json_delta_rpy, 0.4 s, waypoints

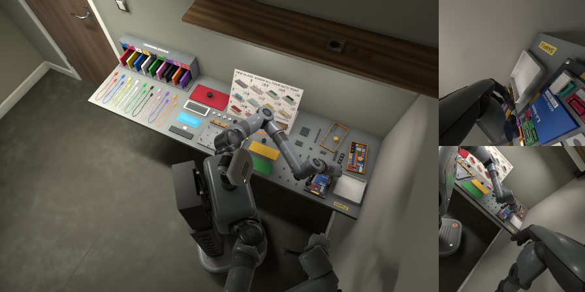R 276 -317 1179, -4 -24 -97, 65 73 -21, 96, tips 17 -13 122, 29 106 123, 6 107 125, -18 107 121. L 587 81 857, 33 42 -85, -87 49 -9, 3, tips 17 -31 108, 25 -56 110, 6 -45 63, -14 -42 57. Base. Camera 14 -427 2304, 2 48 -88, 98 -20 -8

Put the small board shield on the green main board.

{"right": {"position": {"x": 0.0, "y": -0.3, "z": 0.2}, "thumb": {"thumb_x": 0.0, "thumb_y": 0.1, "thumb_z": 0.0}, "index": {"index_x": 0.0, "index_y": -0.1, "index_z": 0.0}, "ring": {"ring_x": 0.0, "ring_y": -0.1, "ring_z": 0.0}}, "left": {"position": {"x": 3.0, "y": 13.3, "z": -20.3}, "rotation": {"roll": -0.1, "pitch": 0.0, "yaw": -0.9}, "grip": 0.01, "thumb": {"thumb_x": 1.0, "thumb_y": -8.8, "thumb_z": -4.0}, "index": {"index_x": -1.0, "index_y": 7.9, "index_z": -4.5}, "middle": {"middle_x": 0.0, "middle_y": 0.8, "middle_z": 0.6}, "ring": {"ring_x": 0.1, "ring_y": 0.0, "ring_z": -0.1}}}
